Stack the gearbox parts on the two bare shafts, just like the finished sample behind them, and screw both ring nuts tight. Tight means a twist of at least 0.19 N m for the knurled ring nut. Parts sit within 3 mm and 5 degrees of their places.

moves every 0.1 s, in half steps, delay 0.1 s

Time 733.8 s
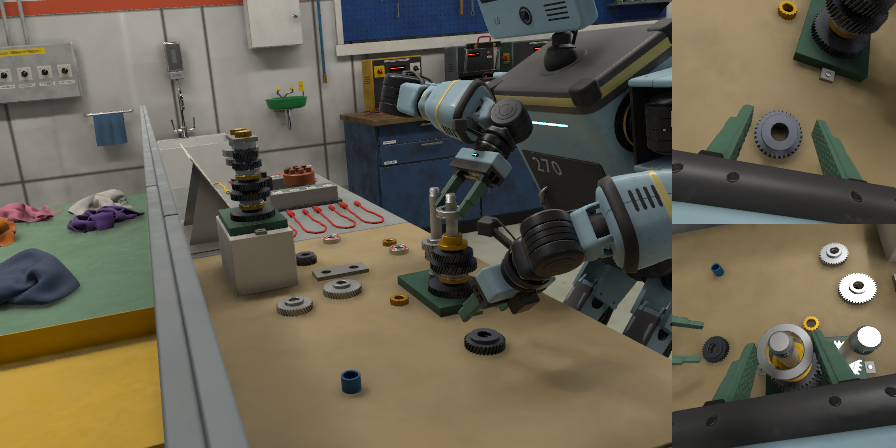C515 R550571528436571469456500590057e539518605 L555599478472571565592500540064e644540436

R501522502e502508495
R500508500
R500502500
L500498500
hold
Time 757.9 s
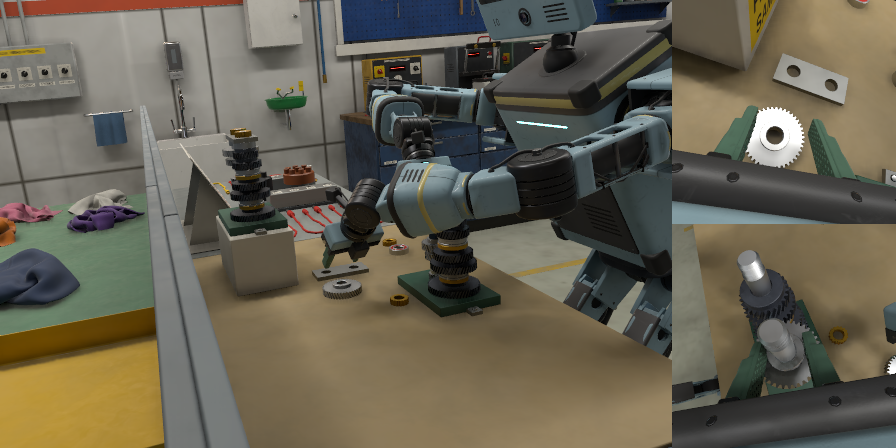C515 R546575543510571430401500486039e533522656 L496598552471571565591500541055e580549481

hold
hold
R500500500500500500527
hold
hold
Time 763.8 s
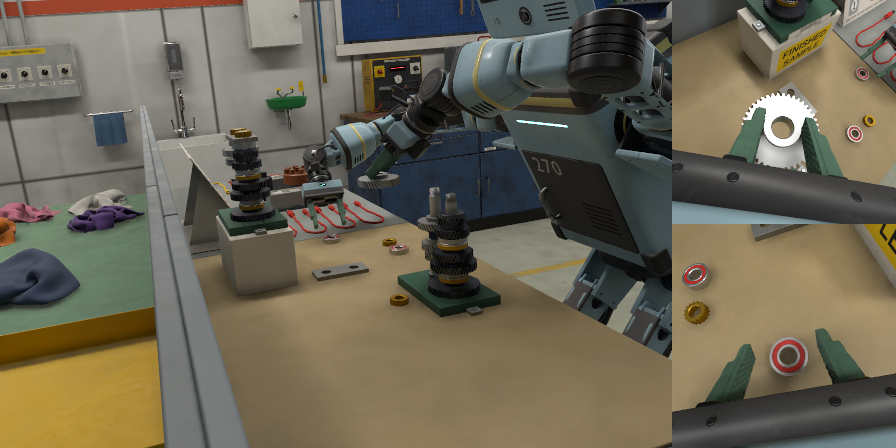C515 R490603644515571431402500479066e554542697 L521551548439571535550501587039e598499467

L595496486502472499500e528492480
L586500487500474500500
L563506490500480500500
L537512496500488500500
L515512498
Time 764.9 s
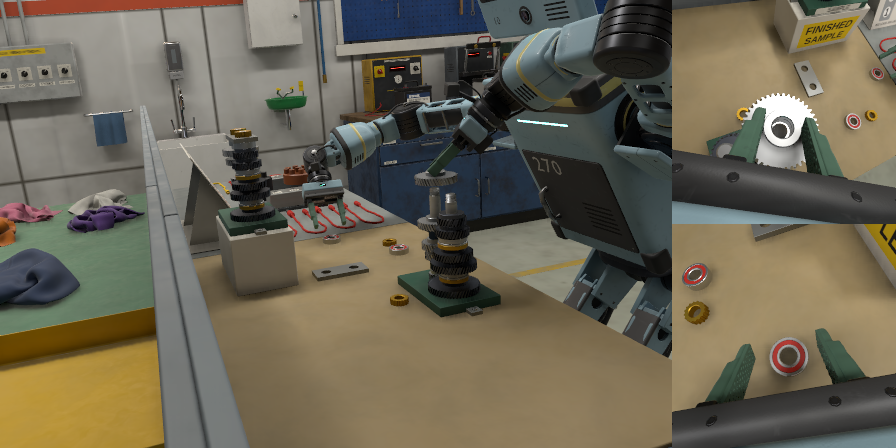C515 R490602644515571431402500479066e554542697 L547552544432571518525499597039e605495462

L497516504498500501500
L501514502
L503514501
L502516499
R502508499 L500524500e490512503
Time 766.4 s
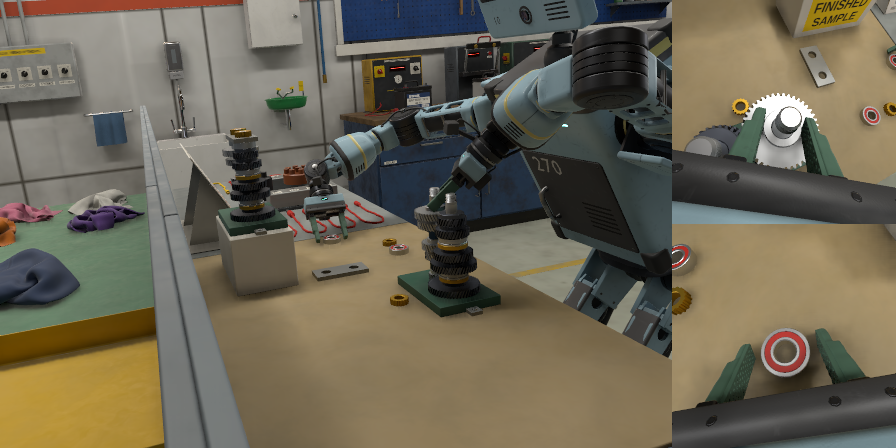C515 R490613644514571431402500479066e553546695 L546570545431570517525500597039e597506464

hold
R500500500500500500471 L500502500502500499515
hold
hold
hold
R500492500 L499494498499500498500
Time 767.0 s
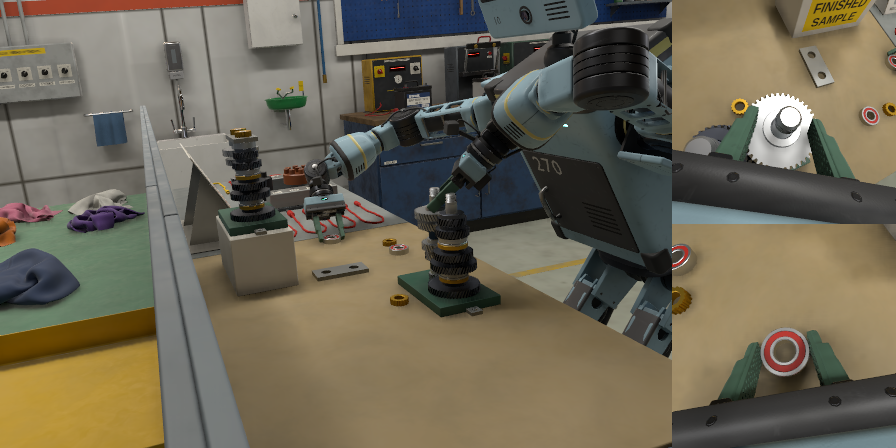C515 R490613644514571431402500479049e553546695 L546570545431570518525500597054e597506463

R501478497500502500500 L497478499499502498500
R507456484500506500500 L500456491500508500500
R522440461500512500500 L503434473500518500500e567466460
R532430441500518500500 L512436448500526500500e597476440
R536430432498520501500 L519456423500530500500e616506424
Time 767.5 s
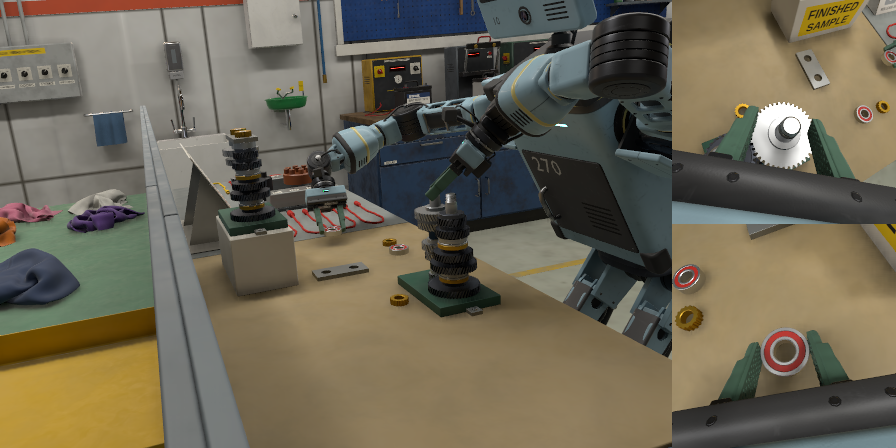C515 R492604640511571430401500484049e556542699 L546561542433571522531500595054e605501459

R536434430498518501500 L528476411500532500500e626532421
R536442430499518498500 L538492415500532500500e621548433
R534442433499518498500 L542504424500532500500e607568445
R535444435497518499500 L538518429500534500500e590586457
R536442432498518501500 L527530430498534501500e573582471
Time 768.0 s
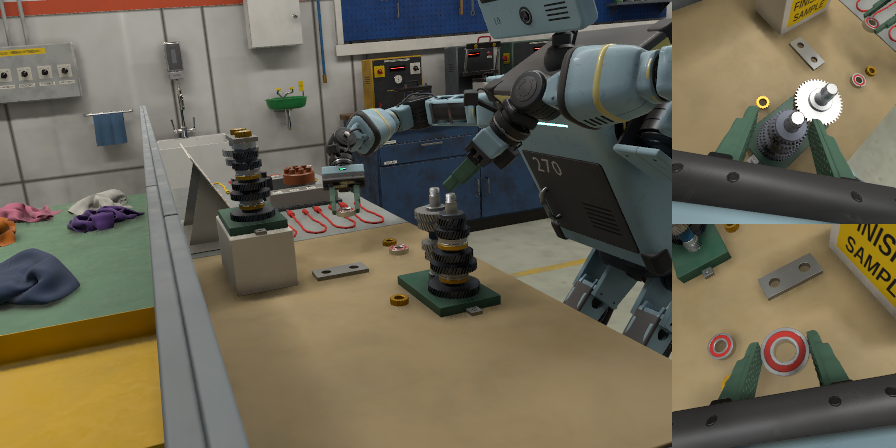C515 R502587621498571430400500502049e563536705 L555555520442571541557499582054e637511441

R536442430500520500500 L507544425498534501500e548570483
R537442427499520498500 L488554424498536501500
R540442423499520498500 L474562425500538500500
R541444422499520498500 L468566426500536500500
R541442420500522500500 L470562434498532501500
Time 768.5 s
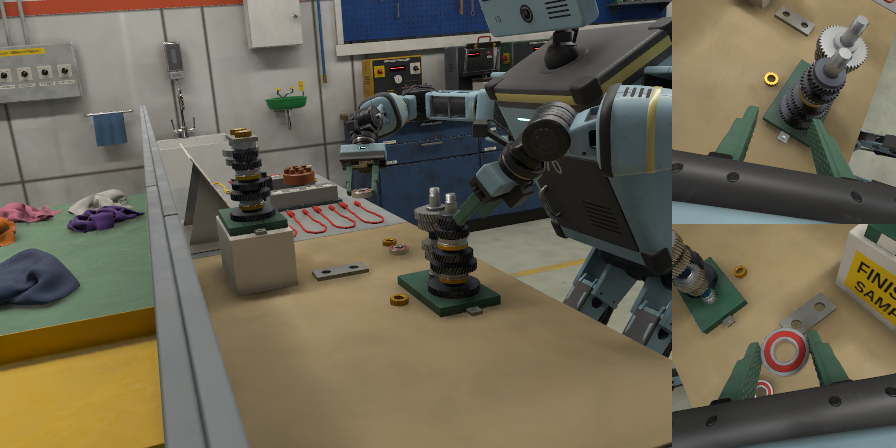C515 R512572601485571431402500521049e561530704 L555567500459571558581499559054e647528436

R542446419500522500500 L476558445498530501500
R544450418499522498500e453456444 L485546465498520501500
R544454418499522498500 L493532483498510501500
R546458417500522500500 L497516495
R545462416498522501500 L499504498500502500500
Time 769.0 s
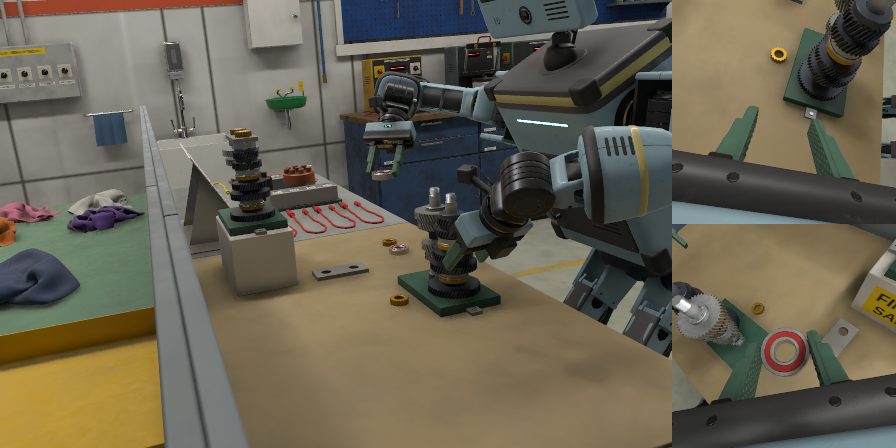C515 R524557579472571436408500540049e549520690 L550581488472570565592500540054e640533437

R545470411497522499500e453450391
R546478410499522498500e460446378 Le501492497
R548486409500522500500e468452369
R550494408500522500500e480456360
R550500408500522500500e491464356
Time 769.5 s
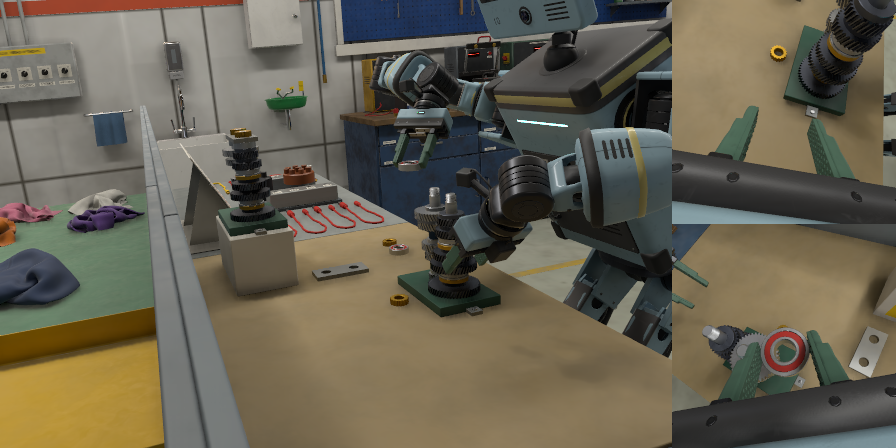C515 R536550554459571442419500558049e538507660 L550582488473570566592500539054e639532437

R546502410500520500500e504474358
R543510417500518500500e512484372
R536514430498516501500e518492392
R525520454498512501500
R512520480500506500500
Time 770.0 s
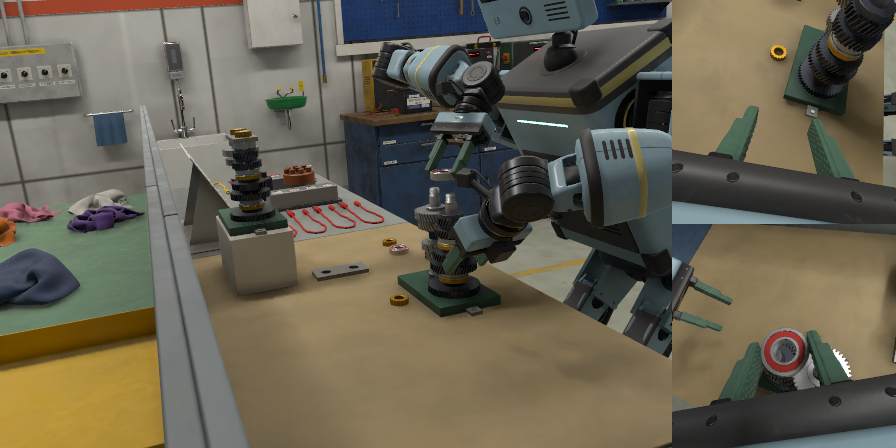C515 R549552531449571451431500572049e539501624 L550582488473570566592500539054e639533437

R504514495500502500500
R500504500
hold
R500500500
hold
R499506498
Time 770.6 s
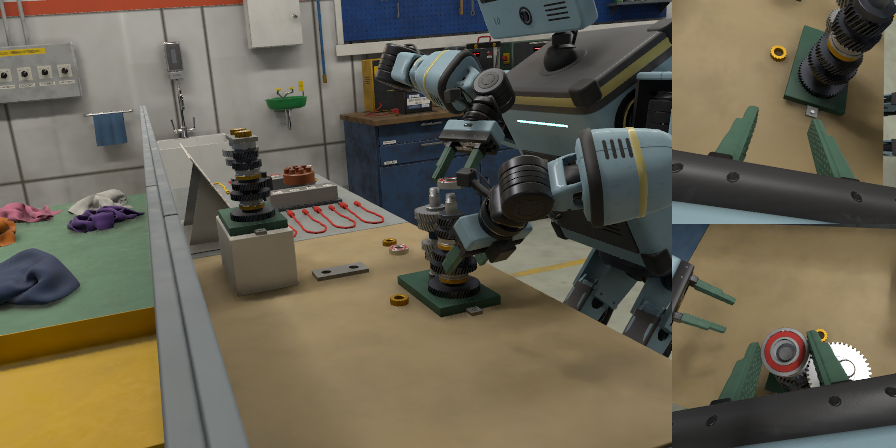C515 R550555528447571453433500574049e540502618 L550582488473570565592500539054e639532437

R499512494
R499516494
R499516498
R500516500
R501518502
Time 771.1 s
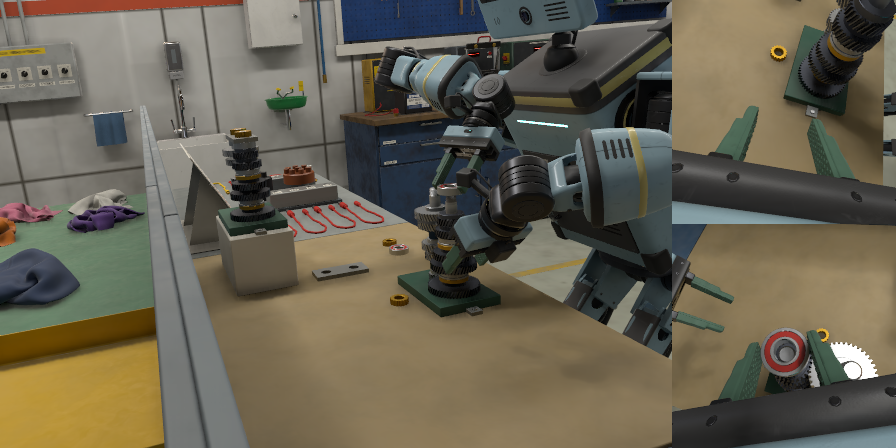C515 R550558527447571453433500574049e539504617 L550582488473570565592500539054e639532437

R500524500
R500530500
R500528500e499508494
R500520500
R501514502
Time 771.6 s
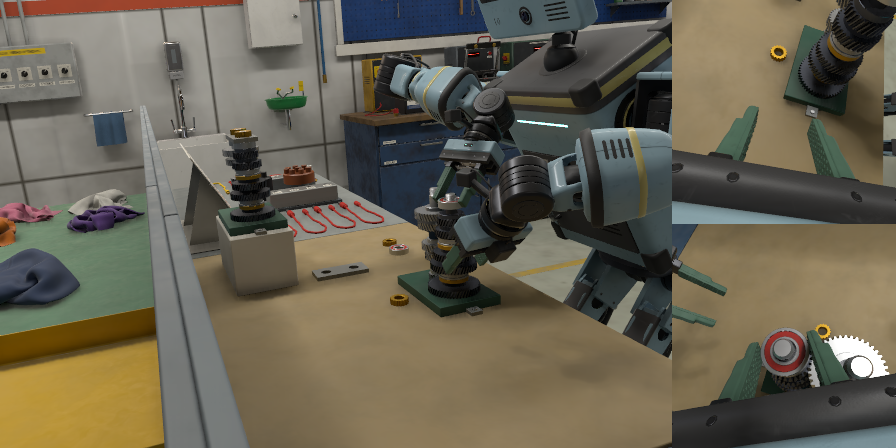C515 R550565527447571453433500574049e538507616 L550582488473570565592500539054e639533437

R500510500
R500506500
hold
hold
hold
R500500500500502500515
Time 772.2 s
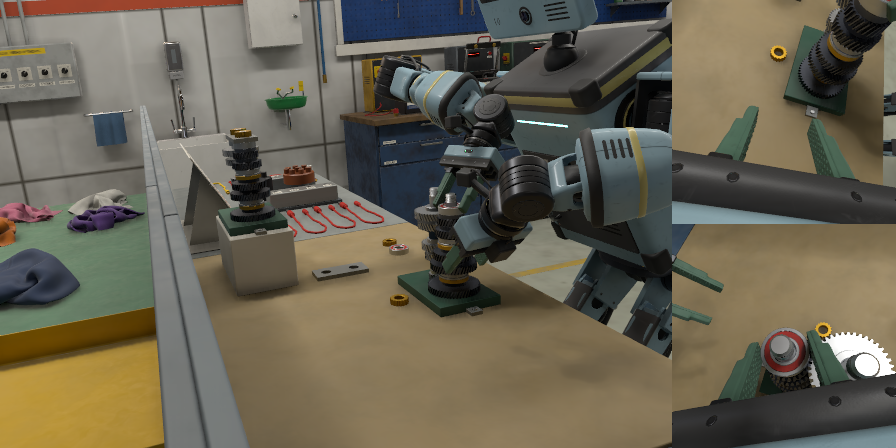C515 R550567527447570452433500574049e538508615 L550582488473570565592500539054e639532437

hold
hold
hold
hold
R500488500500498500500
R501472502500496500500
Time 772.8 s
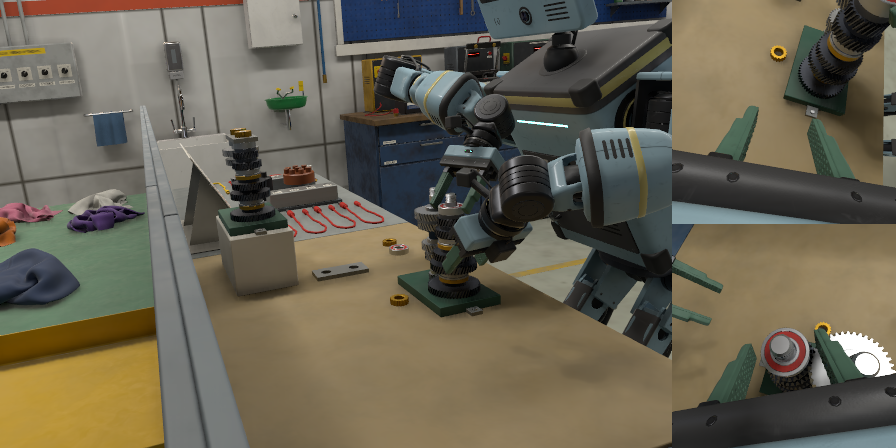C515 R550567527447570453434500575064e538508615 L550582488473570565592500539054e639533437

R498448508500490500500
R489430517500484500500
R476442536500474500500e492478589
R463468557501468497500e486500620
R455492571501464497500e486526636
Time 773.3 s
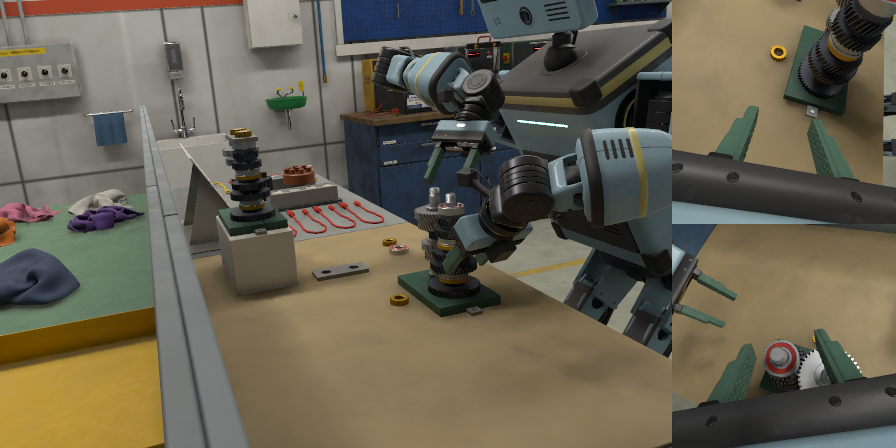C515 R548554531453570446424500565064e537503628 L550582488473570566592500539054e639532437

R453506576500464500500e494538638
R456516577500464500500e506540631
R459524575500464500500e517542621
R465530577500464500500e525542612
R471536576500464500500
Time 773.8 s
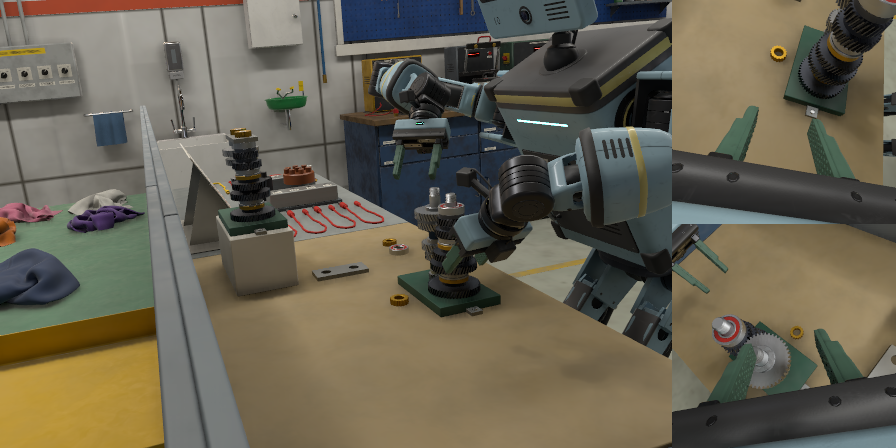C515 R535556552474571434407500536064e537512664 L550582488473570565592500539054e639532437

R479540573500462500500
R484546575500462500500
R491548574500464500500
R496552571501464502500
R499556572501462502500
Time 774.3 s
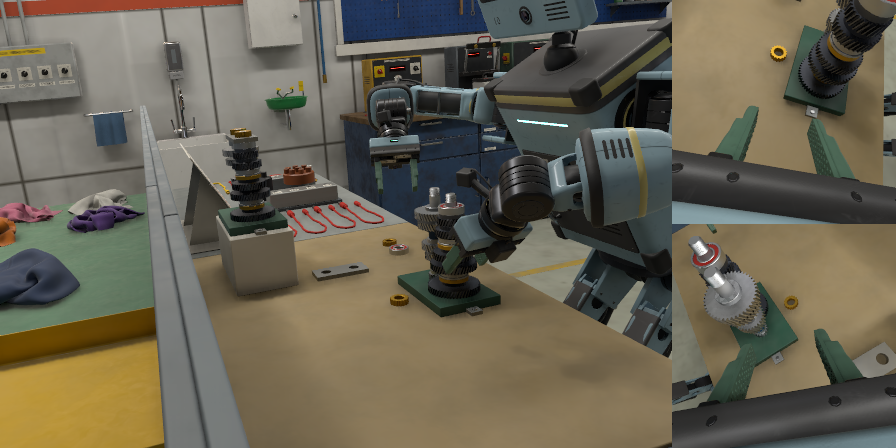C515 R530567573498571429400501503064e546525687 L550582488473570565592500539054e639532437

R504560573500462500500
R507564571500462500500
R510566572500462500500
R510566572501464502500
R509566570501464502500e514516513
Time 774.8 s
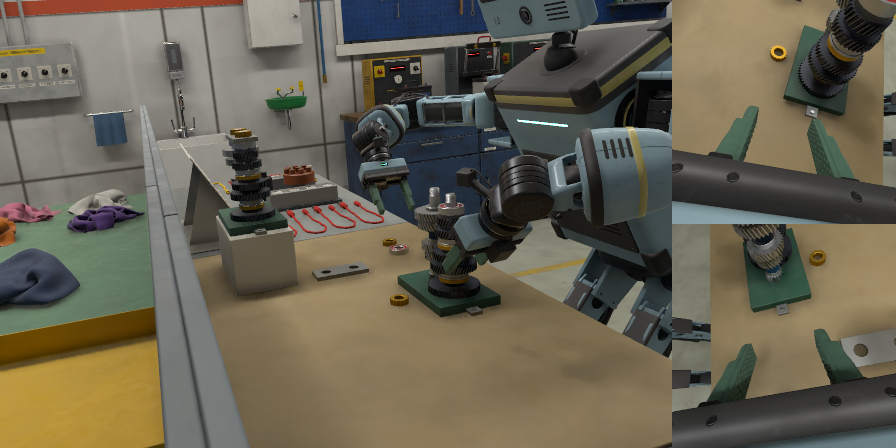C515 R531584593523570433405500469064e554536697 L550582488473570565592500539054e639532437

R510562563500466500500
R508556555500470500500
R505546538500478500500
R503532517500488500500
R500516504503494501500
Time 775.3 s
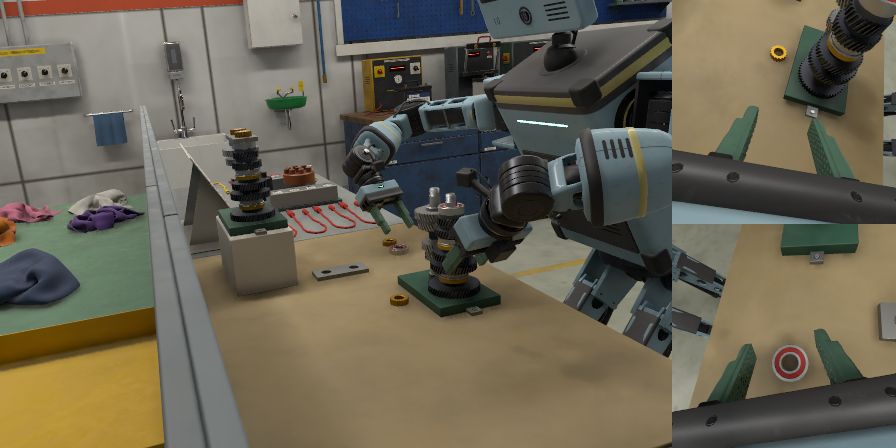C515 R534600608540570441418500443064e557541699 L550582488473570565592500539054e639532437

R500506500
hold
hold
R500508500500500500503
R499518498
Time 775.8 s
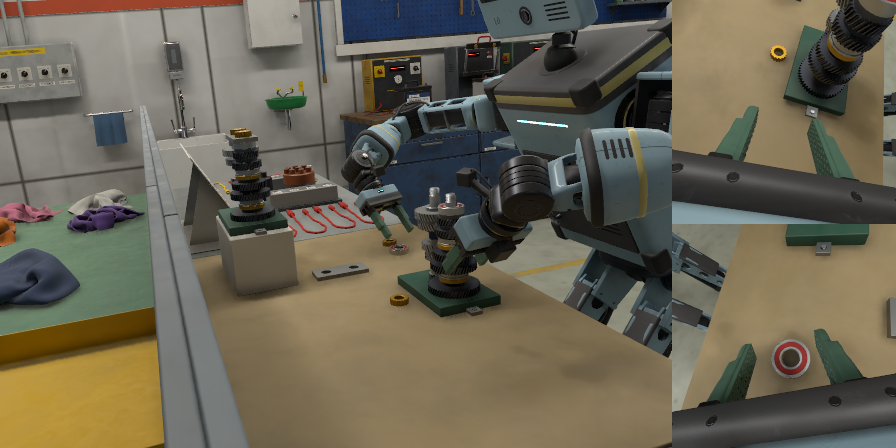C515 R534602609542571443419500441064e556542699 L550582488473570565592500539054e639532437

R499530498
R498536501
R498536501
R500528500
R500520500
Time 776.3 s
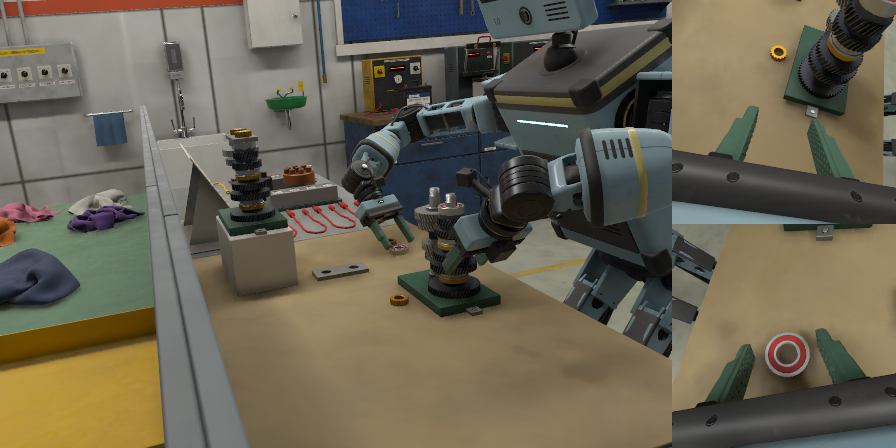C515 R533610609542571443419500441067e555545697 L550582488473570565592500539054e639532437

R500510500
R500504500
hold
hold
R500500500500500500470
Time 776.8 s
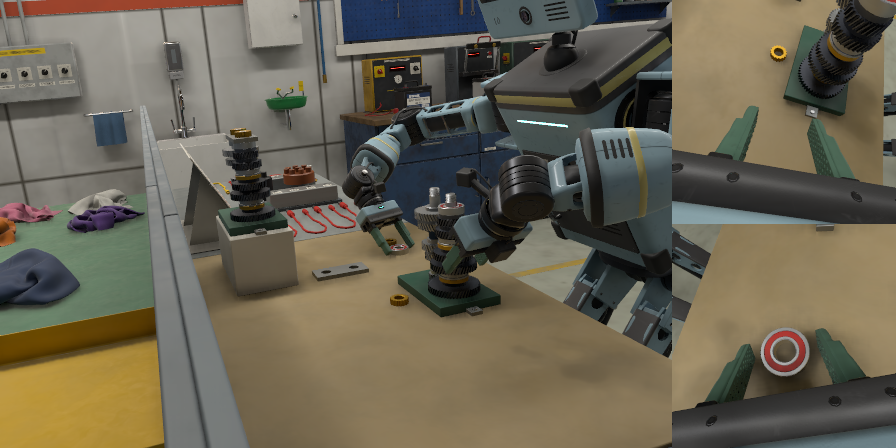C515 R533613609542571443419500441067e554546697 L550582488473570565592500539054e639532437

hold
hold
hold
R500498500
R500486500500502500500
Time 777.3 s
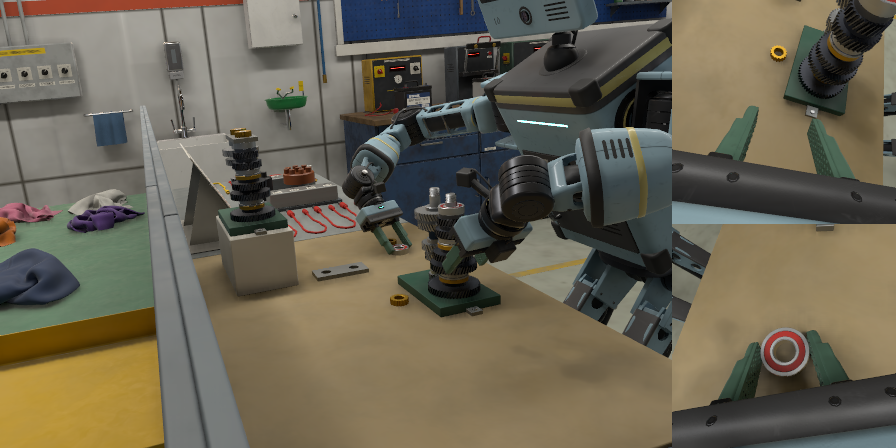C515 R533613609542571443419500441049e554546697 L550582488473570565592500539054e639532437

R501466497
R502438487500504500500e506472510
R504416475500508500500e506468510
R507408459500512500500e499470503
R509412447499514498500e494474497
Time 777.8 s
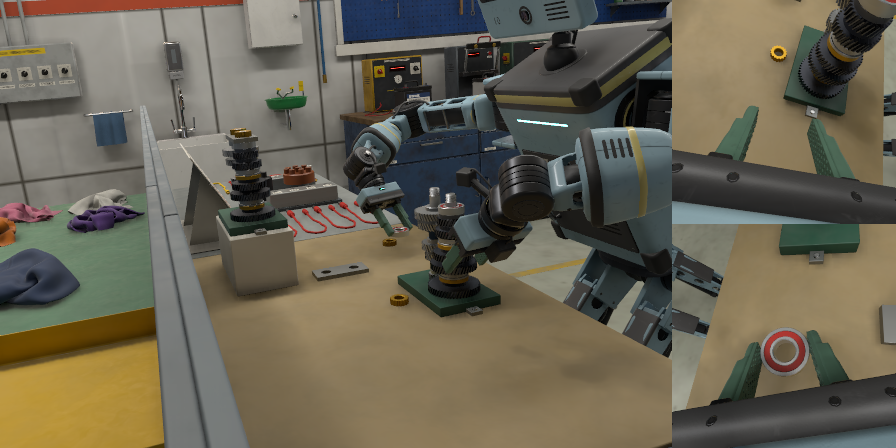C515 R534598605538571441416500445049e555541698 L550582488473570565592500539054e639532437

R512414439499516498500e486474487
R513416433498516501500e481472483
R514420430498516501500e477470476
R515422428500516500500
R515426423500518500500
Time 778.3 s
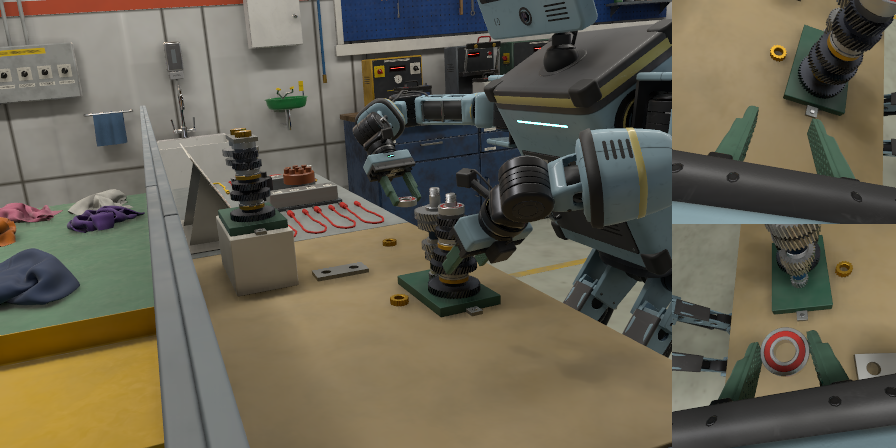C515 R537575587529571436409500459049e551533695 L550581488473570565592500539054e639533437

R515434421499518498500
R517438415498518501500e464454442
R517446411500518500500e464450431
R518458405500516500500e465448421
R517466403498516501500
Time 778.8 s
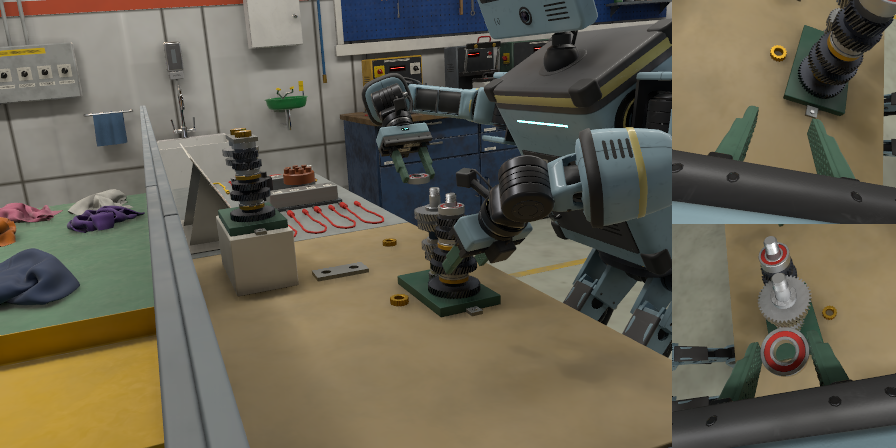C515 R542558564518571432403500474049e542522680 L550582488473571565592500539054e639533437

R517476411498516501500
R516484425499514498500
R510496451499510498500
R503506476500506500500
R501508493
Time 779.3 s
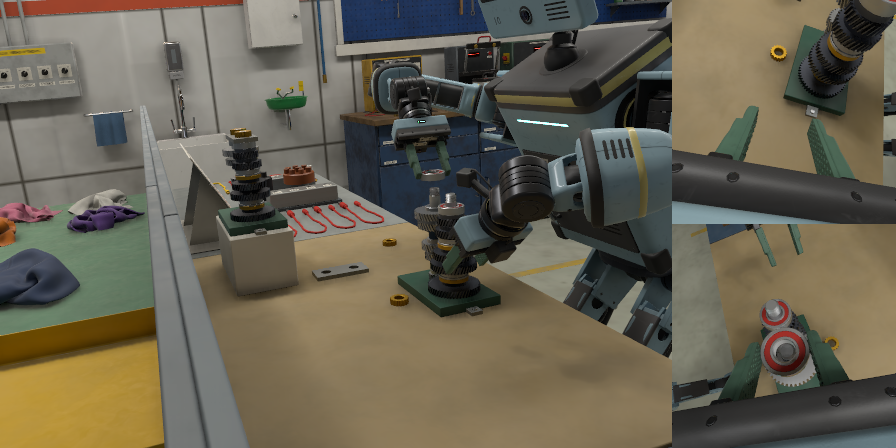C515 R546554544511571430401500486049e536511660 L550582488473570566592500539054e639532437

hold
R500500500
hold
R500500500
R501508497
R504514495
R503516496
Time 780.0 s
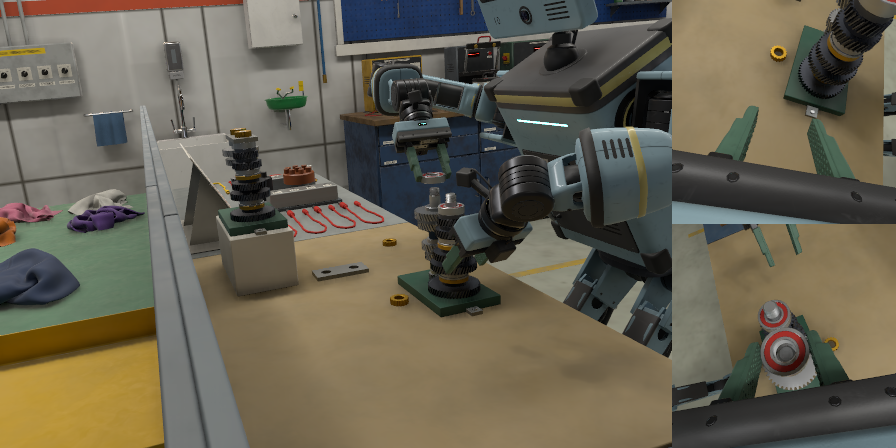C515 R546555543510571430401500486049e536511658 L550582488473570565592500539054e639532437

R500516500e500500496
R500516500
R500518500
R500528500
R500530500
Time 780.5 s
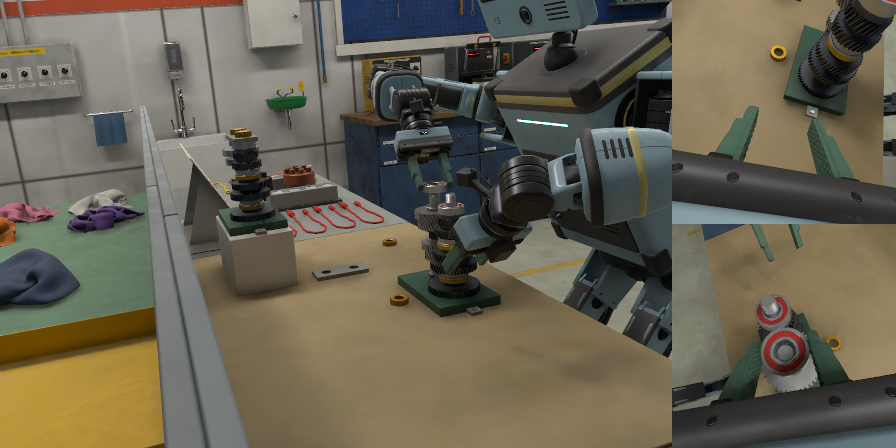C515 R546560543510571430401500486049e535513657 L550582488473570565592500539054e639532437

R500526500
R500520500
R500514500
R500508500
hold
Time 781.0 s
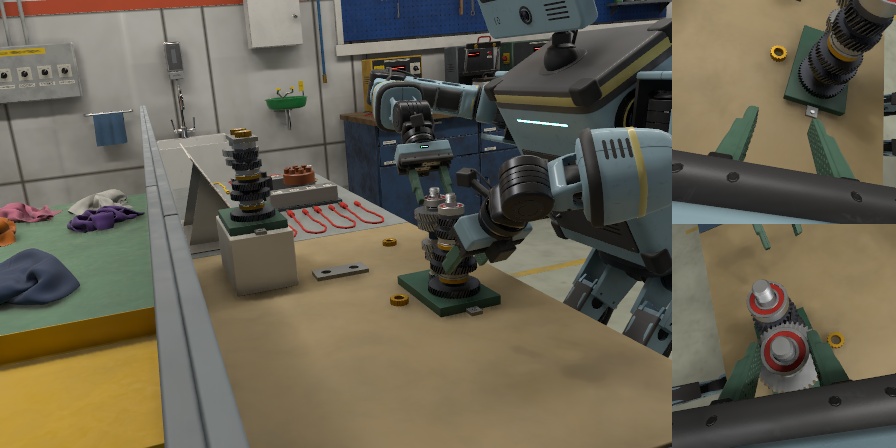C515 R546567543510571430401500486049e534516657 L550582488473570565592500539054e639532437

hold
hold
R500500500500500500521 L500500500500500500493
hold
hold
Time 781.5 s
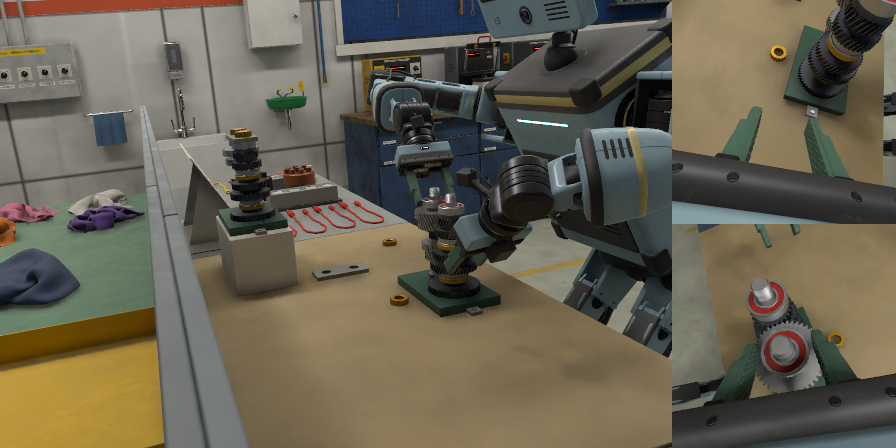C515 R546567543510571430401500486064e534516657 L550582488473570565592500539047e639532437

hold
R499496507 L497502506
R497490520 L491506517500502500500
R486482540500506500500 L481514536498506501500
R468478559504514500500e522482556 L467522557498510501500
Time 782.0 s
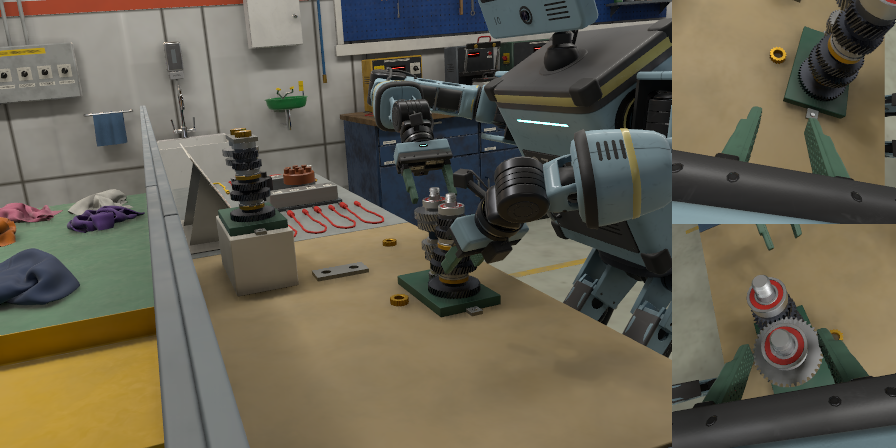C515 R546566546509571430401500487070e535516659 L548583490473571566593500538047e638532437

R454482562509524500500 L459526571500512500500
R447494550512530500500 L457528574500512500500
R443504538513534499500 L456530577500512500500
R441508530513536499500 L456530577500512500500e422510536
R443514529513536499500 L457530579500514500500e420510542
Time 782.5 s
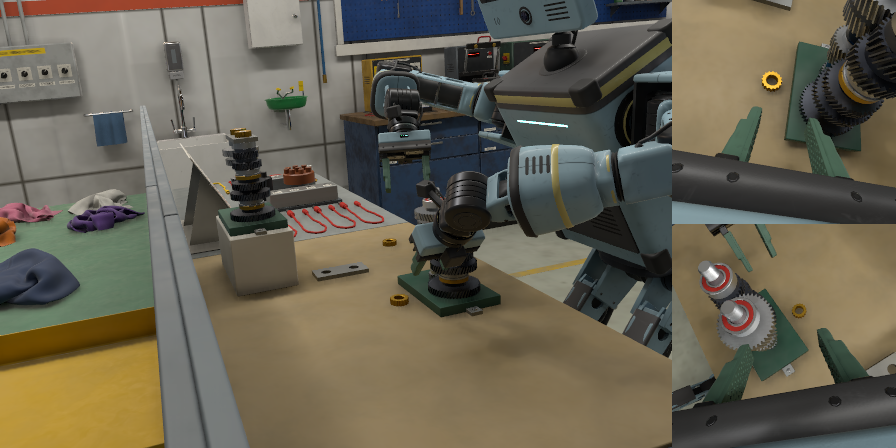C515 R533564559492577437401501513070e540511670 L537590510481571568596500527047e619536443

R447518527512534498500 L456532577501514502500e423516547
R450526525513534495500 L460534572500512500500
R454526523511534496500 L463528562500510500500
R456534524513536495500 L475530546500508500500
R455536522513536495500e494492476 L488524523
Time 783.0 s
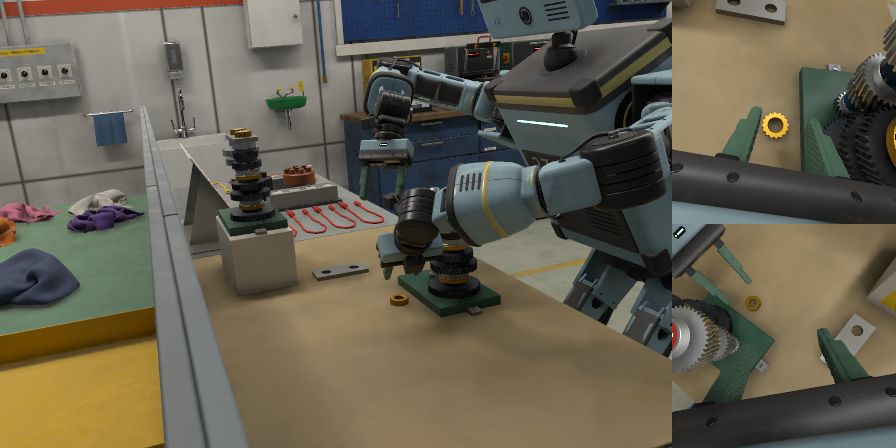C515 R518570567477584452410501544070e540509669 L526599529490571570599499515047e599540456

R459540521510534494500 L497516506
R462540521510534494500
R462544521510534492500
R463548520510534492500 L500500500500502500500
R463548520509536491500
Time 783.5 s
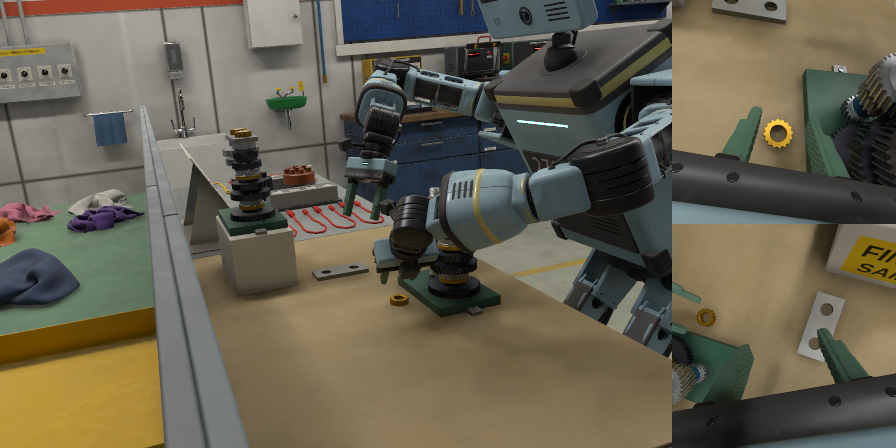C515 R507581573470590469430500571070e538510663 L525602531490571570599500514047e596543458

R465548519509536491500
R465550519508534489500e488516470
R465552519508534489500e488520470
R467548518506532490500e489522472
R472546516504530491500
